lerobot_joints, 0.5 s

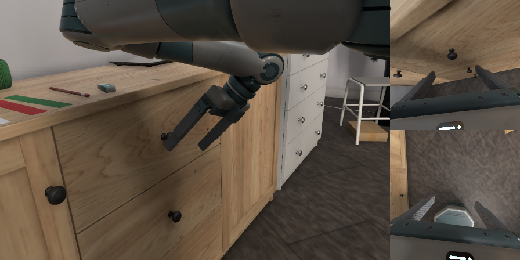R joints 98 7 -84 86 98 -97 80, 587 66 235, 0 0 -100, 0 -100 0, 128. L joints 96 87 -116 123 59 -110 -60, 330 656 79, -27 61 -74, 94 0 -35, 128. Torso joints 448. Camera -197 236 355, 75 57 -33, 59 -81 -5
{"right_j1.pos": 98.1, "right_j2.pos": 6.9, "right_j3.pos": -84.4, "right_j4.pos": 86.2, "right_j5.pos": 97.6, "right_j6.pos": -97.0, "right_j7.pos": 80.1, "right_grip.pos": 100, "left_j1.pos": 95.9, "left_j2.pos": 86.8, "left_j3.pos": -116.2, "left_j4.pos": 122.9, "left_j5.pos": 58.8, "left_j6.pos": -110.3, "left_j7.pos": -60.0, "left_grip.pos": 100, "t1.pos": 447.7}

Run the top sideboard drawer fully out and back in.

{"right_j1.pos": 98.1, "right_j2.pos": 6.9, "right_j3.pos": -84.4, "right_j4.pos": 86.1, "right_j5.pos": 97.6, "right_j6.pos": -97.0, "right_j7.pos": 80.1, "right_grip.pos": 100, "left_j1.pos": 96.0, "left_j2.pos": 88.9, "left_j3.pos": -115.4, "left_j4.pos": 120.0, "left_j5.pos": 56.9, "left_j6.pos": -108.8, "left_j7.pos": -65.0, "left_grip.pos": 73, "t1.pos": 447.7}
